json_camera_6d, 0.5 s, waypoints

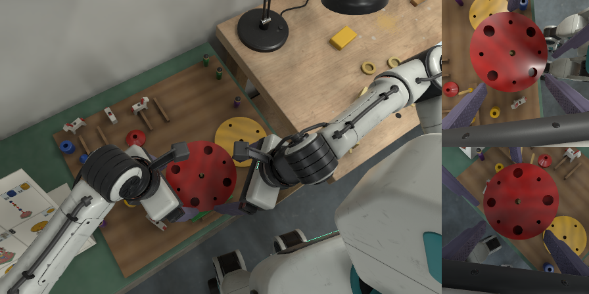R 20 79 680, -43 24 87, 33 -86 40, 115. L -97 92 666, 19 22 96, 59 75 -29, 116. Base. Camera 871, 7 -34 -94
{"right": {"position": [0.020, 0.079, 0.680], "rotation": [-0.839, -0.457, -0.294, 0.328, -0.857, 0.397], "gripper": 0.115}, "left": {"position": [-0.097, 0.092, 0.666], "rotation": [0.782, -0.623, -0.013, 0.593, 0.750, -0.294], "gripper": 0.116}, "base": [0.000, 0.000, 0.000]}

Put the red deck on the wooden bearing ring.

{"right": {"position": [0.018, 0.076, 0.669], "rotation": [-0.843, -0.435, -0.317, 0.295, -0.866, 0.404], "gripper": 0.115}, "left": {"position": [-0.090, 0.091, 0.657], "rotation": [0.796, -0.604, -0.033, 0.566, 0.763, -0.313], "gripper": 0.116}, "base": [0.000, 0.000, 0.000]}
